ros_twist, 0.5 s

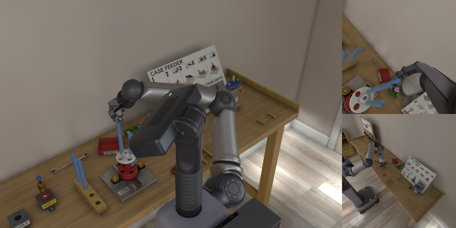R 528 -78 295, 4 1 -100, 100 0 4, 9, tips 12 29 104, 20 51 106, 5 51 106, -8 36 48. Base. Camera -403 395 1079, 63 -49 -60, -63 -78 -3

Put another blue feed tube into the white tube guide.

twist: {linear: {x: -0.001, y: 0.001, z: -0.017}, angular: {x: 0.00, y: 0.00, z: 0.00}}
gripper: {position: 0.000}
thumb: {thumb_x: 0.000, thumb_y: 0.000, thumb_z: 0.000}
index: {index_x: 0.000, index_y: 0.000, index_z: 0.000}
middle: {middle_x: 0.000, middle_y: 0.000, middle_z: 0.000}
ring: {ring_x: 0.000, ring_y: 0.000, ring_z: 0.000}
cmd_vel: {linear: {x: 0.000, y: 0.000}, angular: {z: 0.000}}
